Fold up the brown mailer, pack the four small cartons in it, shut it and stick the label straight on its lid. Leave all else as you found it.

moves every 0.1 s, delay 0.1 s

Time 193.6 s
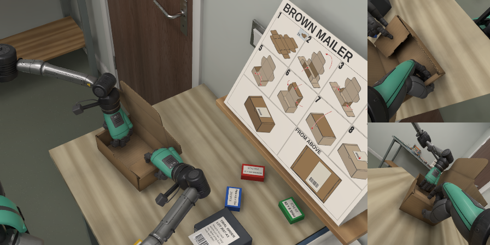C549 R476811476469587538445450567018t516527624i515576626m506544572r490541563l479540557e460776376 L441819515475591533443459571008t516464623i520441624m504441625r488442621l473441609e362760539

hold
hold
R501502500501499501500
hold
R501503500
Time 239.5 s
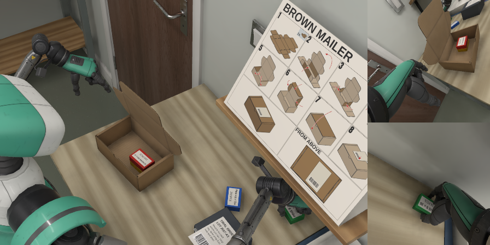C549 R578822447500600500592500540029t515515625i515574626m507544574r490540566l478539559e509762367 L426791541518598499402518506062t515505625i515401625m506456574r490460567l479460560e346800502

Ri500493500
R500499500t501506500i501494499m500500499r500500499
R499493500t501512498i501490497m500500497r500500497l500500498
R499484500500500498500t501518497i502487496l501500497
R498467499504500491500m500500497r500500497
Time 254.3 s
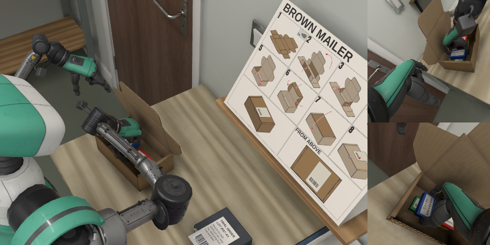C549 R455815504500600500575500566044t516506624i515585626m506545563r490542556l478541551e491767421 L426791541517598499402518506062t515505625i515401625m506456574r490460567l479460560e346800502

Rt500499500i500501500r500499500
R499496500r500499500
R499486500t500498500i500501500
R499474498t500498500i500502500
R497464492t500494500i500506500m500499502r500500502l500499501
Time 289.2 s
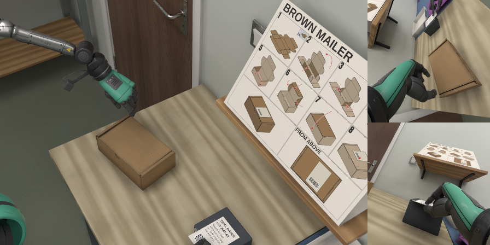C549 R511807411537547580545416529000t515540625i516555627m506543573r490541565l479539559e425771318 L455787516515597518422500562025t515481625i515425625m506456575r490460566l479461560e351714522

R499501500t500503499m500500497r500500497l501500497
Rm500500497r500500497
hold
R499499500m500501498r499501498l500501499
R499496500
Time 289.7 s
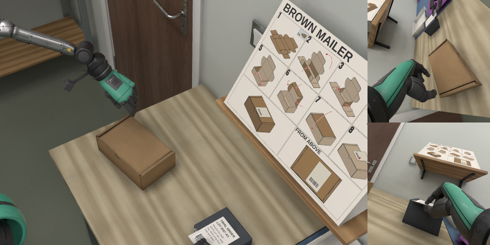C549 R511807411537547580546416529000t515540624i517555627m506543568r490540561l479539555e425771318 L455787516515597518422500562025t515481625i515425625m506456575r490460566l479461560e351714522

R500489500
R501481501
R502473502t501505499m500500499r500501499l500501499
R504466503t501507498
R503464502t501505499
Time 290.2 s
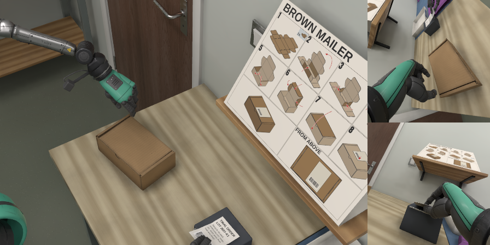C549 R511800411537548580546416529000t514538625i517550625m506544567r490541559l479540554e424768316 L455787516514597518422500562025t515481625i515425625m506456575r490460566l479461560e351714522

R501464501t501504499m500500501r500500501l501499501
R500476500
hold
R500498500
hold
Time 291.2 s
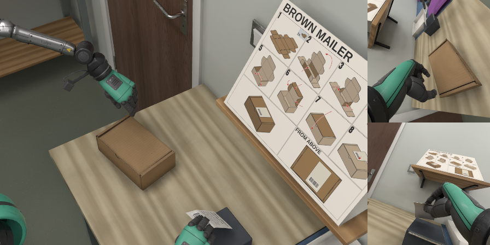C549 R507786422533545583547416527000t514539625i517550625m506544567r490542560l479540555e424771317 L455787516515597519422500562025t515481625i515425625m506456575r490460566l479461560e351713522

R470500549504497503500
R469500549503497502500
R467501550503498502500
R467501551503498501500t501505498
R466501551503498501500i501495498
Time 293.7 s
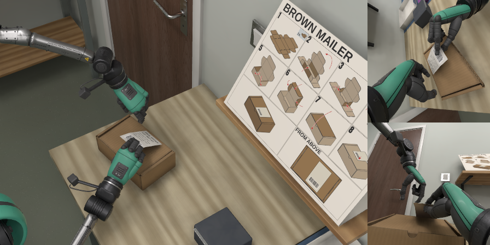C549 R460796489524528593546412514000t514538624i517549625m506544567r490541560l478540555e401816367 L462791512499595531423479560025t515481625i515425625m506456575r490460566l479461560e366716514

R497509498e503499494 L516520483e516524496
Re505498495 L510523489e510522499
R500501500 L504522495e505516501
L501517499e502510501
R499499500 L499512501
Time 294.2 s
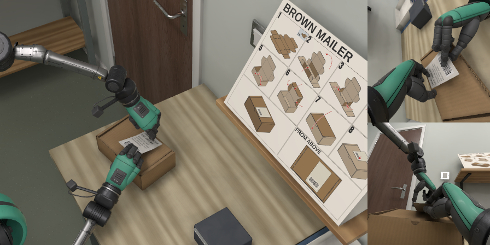C549 R459800488524527593546412514000t514537625i517549625m506544567r490541560l478540555e402815365 L470801504499595531423479561024t515481625i515427625m506456575r490460566l479461560e373727512

Rm500499501l501500500 L498512502i500498501
Rt502508498i501496498 L498512502i500496502
L497512503
Ri501495498 Li501493502
Ri501494498 Li501492502
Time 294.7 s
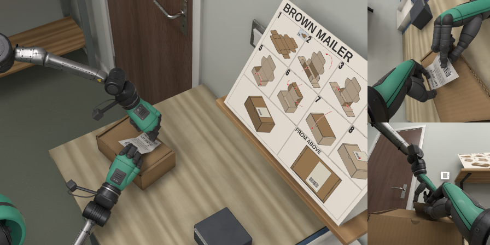C549 R459800488524527593546412514000t513538625i517550625m506543568r490541560l479540555e402815365 L470801504501595531423482561023t515481625i515431624m506456575r490460566l479461560e373728513

Rt502505499i501495499m500500499 Li501491502
Rt500502500i500498500m500500499 L497513503i501490502
R502498501t500499500i500501500m500500501 L497514503
R502498502t500498500i499502500m500500501 Li500489502
Rt501498500i500503500 L497515503i500488502
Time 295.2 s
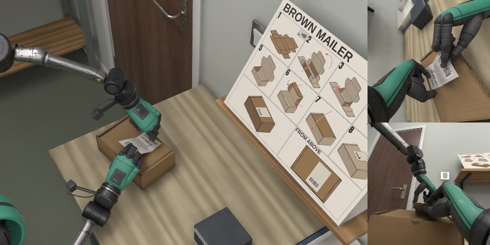C549 R459799488524527593546412514000t513536625i517549625m506543568r490541560l479540555e402815365 L470801504502595531423482561023t515481625i515430625m506456575r490460566l479461560e373728513

Rt501498499i499506500 Li500487502
Rt501495499i499511500m500500501r500500501l500500501 Li500486502
Rt502490499i498517500m500500503r500499503l500500502
Rt503491499i498512500m500499503r500498503l500499503 Li501485502
Rt504492500m500499503r500499503 Li501484502
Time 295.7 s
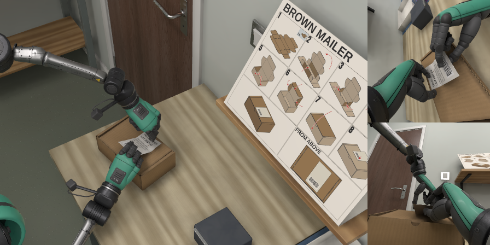C549 R459799488524527593546412514005t512530624i516558625m506543570r490541561l479540556e402815365 L470801504502595530422482561023t515481625i515429625m506456575r490460566l479461560e373728513

R501500500t505496500m500500502r500500502l500499502
R499500498t506498500m500501502r500500502l500500502 Li500483502
R497501496t506500500r500500502 Li500482502
R495500494t507502500 Li500481501
R494500492t507504500m500500501
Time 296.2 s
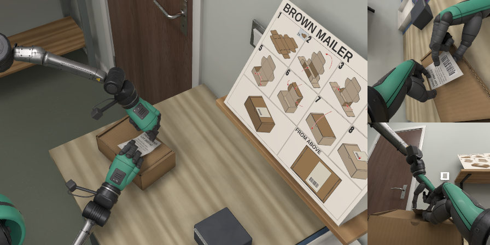C549 R458799487524527593546412514017t512522624i515565625m506543573r490540565l478539559e401815364 L470801504502595530423482561023t515481625i516429626m506456575r490460566l479461560e372728513

R494499491t508505500i500500501 Li500480501
R493498489 Li499479501
R493498488t508505499
R493498488 Li499480500
R495499492t506504499
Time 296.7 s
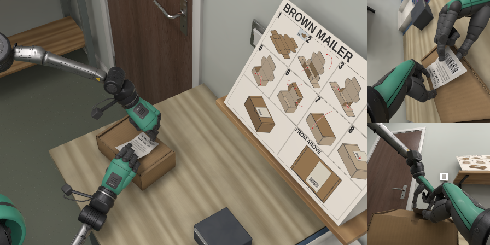C549 R456799483525527593546412513014t515526625i515565626m506543574r490540566l478539559e399815360 L470801504502595530423483561026t515481625i515424626m506456575r490460566l479461560e372728513

R500501498
Rt499501500 Li501486500
Rt498500500 Li502487500
Rt497500501 Li502488500
Rt497499501 Li502489500
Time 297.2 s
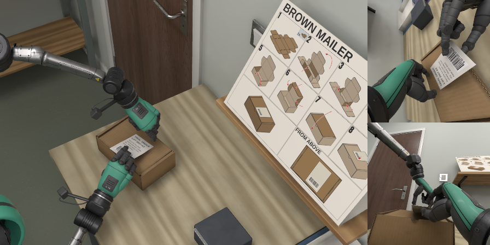C549 R454798481524527593546412514010t520529624i515565626m506543574r490540566l478539559e398814358 L470801504503595530422483561027t515481625i514422626m506456575r490460566l479461560e372728513

R503502502t497499501
R505503502t497499500 Li502490501
Rt497499500
Li503491501
hold
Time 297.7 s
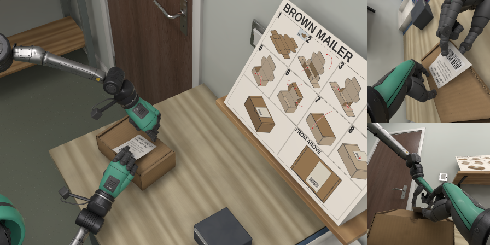C549 R455799481524527593546412514011t515528625i515565626m506543574r490540566l478539559e398814358 L470801504503595530422483561027t515481625i514423625m506456575r490460566l479461560e372728513

Li503492501
Rt500503500i500496500
Rt501506500i501493500 L498513501i502493502
Ri501493500 L498510501
Rt500506500i501493500 L498507502i502494502
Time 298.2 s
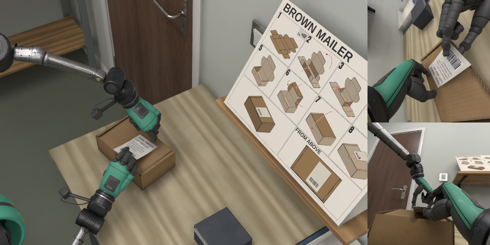C549 R455799481524527593546412514005t515531625i516560626m506543574r490540566l478539559e398814358 L470801504502595530422483561026t515481625i515423626m506456575r490460566l479461560e372728513

Rt500505500i501493500 L498504502i502494501
Rt500505500i501493499 L498500501i502495500
R501500501t500505500 L498497501i502497500
R501500501t500505500 L496491501i501499500
Rt500502499i500498499 L493486504i499503500
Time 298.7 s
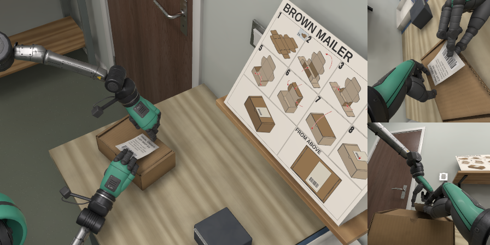C549 R456799482524527593546412514000t515538625i517552626m506543574r490540566l478539559e398814358 L470800505500595531423480561029t515481625i517419627m506456575r490460566l479461560e372727513

R500500500t501505498i501493498m500500498r500500498l501500499 L488483507i498506499
Rt500504498m500500497r500500497l501500497 L485483509i498506499
R501500501t500506498m500500497 L485485510
R501500501m500500497r500500497 L487488508
R501496503499500500500m500500497r500500497l500500498 L492493505
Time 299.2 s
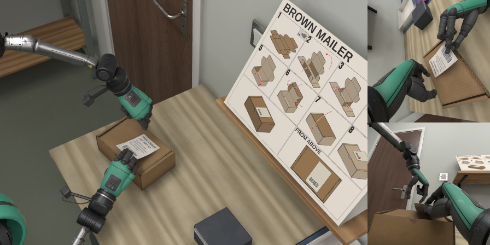C549 R456799482524527593546412514000t515538624i517550625m506543571r490540563l479539557e399814358 L463792509499595532423479561026t515481625i515425626m506456575r490460566l479461560e366721516

R502491505499501500500m500500497
R504484507498503500500m500500497r500501498l500501498
R505481510497504500500t501506498 L500500500
R506480513497505500500m500501498l500501499
R507483514497504500500r499501499
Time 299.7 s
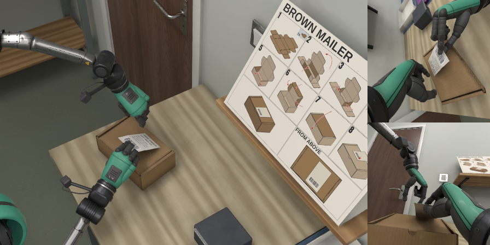C549 R458791486529531591547413515000t515539624i517550625m506544567r490541560l479540554e392816369 L462790510499595531423479561026t515481625i515425626m506456575r490460566l479461560e364720517

R505490509498503500500
hold
hold
R500500500
hold
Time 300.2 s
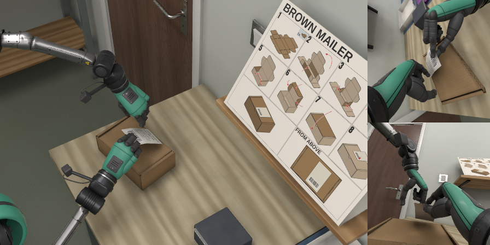C549 R460789489531532589547413515000t515539624i517550625m506544566r490541559l478541554e390817374 L462790510499595531423479561026t515481625i515425626m506456575r490460566l479461560e364720517

hold
R499499500
R498498499
R497499499
hold
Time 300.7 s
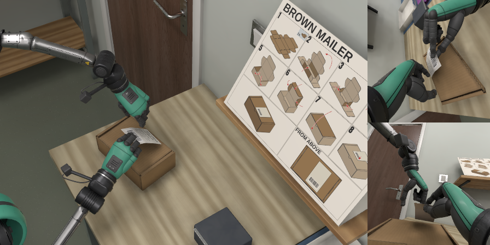C549 R459788489531532589547413515000t515539624i517550625m506544566r490541559l478541554e389817375 L462790510499595531423479561026t515481625i515425626m506456575r490460566l479461560e364720517

hold
hold
R501506500501495497500 L502501496
R501513499502492495500 L505503492
R501518495502493496500 L507505491
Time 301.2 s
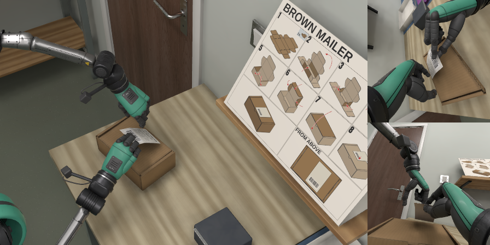C549 R459790489528531591544412516000t515539624i517550625m506544566r490541559l478541554e392817372 L462791509499595531423479561026t515481625i515425626m506456575r490460566l479461560e365720517

R497517494 L507506492
R494518495 L505507493
R493518496 L504509494
R496512497 L504516495
L503522496
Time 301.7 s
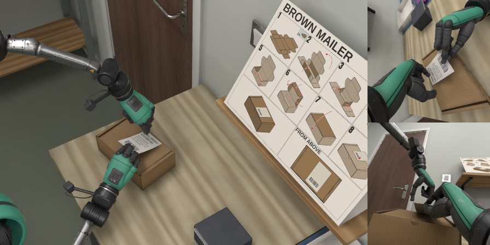C549 R457799486525529593542411516000t515539624i517550625m506544566r490541559l478541554e402815362 L465795505499595531423479561026t515481625i515425626m506456575r490460566l479461560e368722515

L501523498
L500518499
L499513500l500500499
L498514501
L498513502
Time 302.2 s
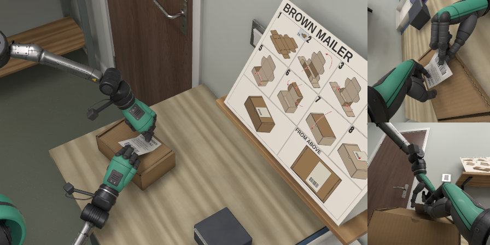C549 R457799486525529592542411517000t515539624i517550625m506544566r490541559l478541554e402815362 L467801504501595531423481561023t515481625i515430624m506456575r490460566l479461560e370726514

Li501494501
Li501493502
Li501492502
Rt501504499i500496499 L497512503i501491502
R501499501t500501500i500499500 L497513503i501490502
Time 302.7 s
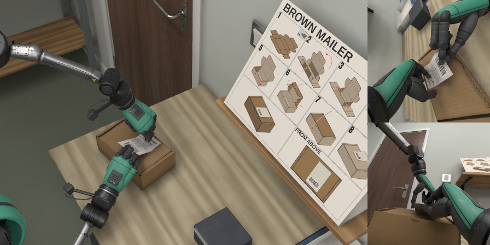C549 R457799486525529592542411517000t515539624i517550625m506544566r490541559l478541554e402815362 L467801504502595531423482561023t515481625i515430624m506456575r490460566l479461559e370726514

Rt500499500i500501500 L497515502i501489502
R502499502t500499500i500502500 L497516502i501488502
R502499502t501498499i500502500
Rt501498500i500503501 L497517502501500504500i501487503
Rt501494500i499508500m500500501r500500501l500500501 Li501486503
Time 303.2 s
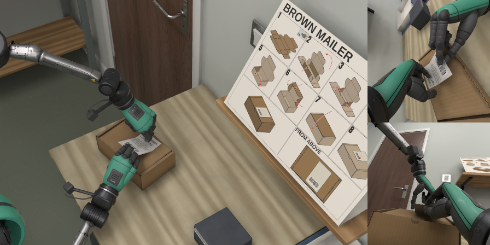C549 R457799486525529593542411516000t514535624i517553626m506544566r490541559l478541554e402815362 L467801504502595531422482560023t515481625i515430624m506456575r490460566l479461559e370726515

Rt501488500i498513500m500499504r500500502l501499502 Li501484503
Rt502488500m500500506r500500503l501499504 L497517503i501483502
Rt502490499m500500502r500501503 Li501482502
R501501501t503494500m500500502r500500503l500499503 Li501481501
R500501499t504497500m500499503l500500502 Li501480501
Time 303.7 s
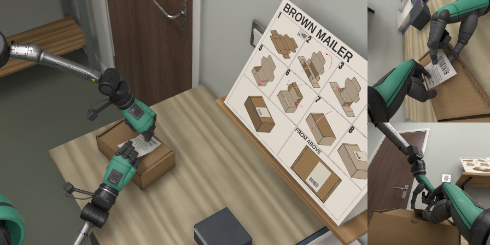C549 R457799486525529593541410516017t513523624i515565626m507544571r490542563l479540558e402815362 L467801504502595530422482560023t515481625i515430625m506456575r490460566l479461559e370726515

R498501497t504499500r500500502 Li501479501
R497501496t505501500m500500502r500500502 Li501479501
R496501495t505503500r500499501 Li501478501
R495501494t506504500r500499501
R495500494t506505500 Li500477501
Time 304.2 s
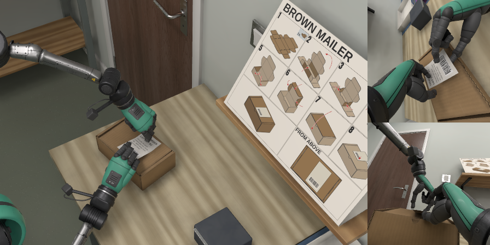C549 R456799485525528592541410516018t513521624i515566626m507543574r490541566l478539559e401815361 L467801504502595530422482561023t515481625i516430625m506456575r490460566l479461559e370726515

R494499493 Li500476501
R495499492t503503500 Li500475501
R499502497t498503500 Li500475500
Rt497503500
Li500475500
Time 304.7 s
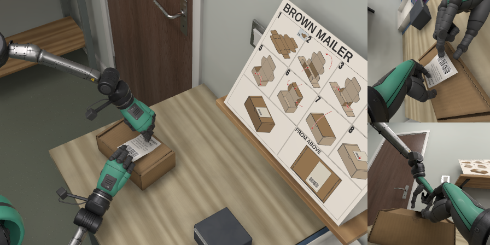C549 R453799482525528593541410516013t517527624i515566626m507543574r490540566l478539559e399814358 L466801504502595531422482560024t515481625i515428625m506456575r490460566l479461559e370726515

Li500475500
Li500474500
hold
R504502501
R506503502 Li501473500
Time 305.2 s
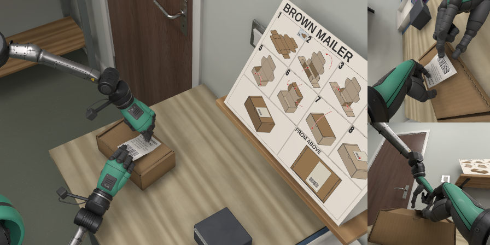C549 R453799482525528593541410516011t515528624i515566626m507543574r490540566l478539559e399814358 L466801504502595531422482560024t515481625i515428625m506456575r490460566l479461559e370726515

hold
Li501473499
Li501473499
Li501472499
hold
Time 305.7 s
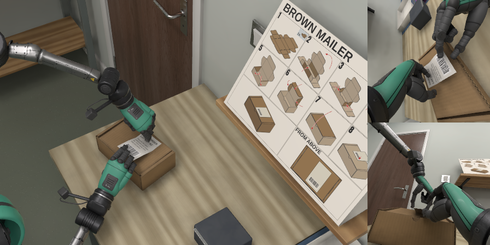C549 R454799482525528593541410516011t515528624i515566626m507543574r490540566l478539559e400814358 L466801504502595531422482560024t515481625i515427625m506456575r490460566l479461559e370726515

R504499491 L500512500
R506496478 L500505500
R508494469 L500497498
R510492467 L499491496
R513491469 L492491490i501491499
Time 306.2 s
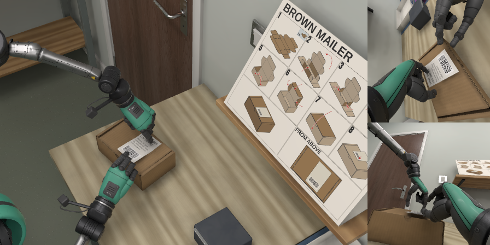C549 R456797473525529592542411517011t515528624i515566626m507543574r490540566l478539559e400811351 L466800504500595531423480561035t515481625i515405625m506456575r490460566l479461559e370725515

R515489471 L483493483i499515501
R518487471 L482503484i499522501
R521485470 L489511491i500521500
R521486473 L496515497
R518489479 L499514499i500505500
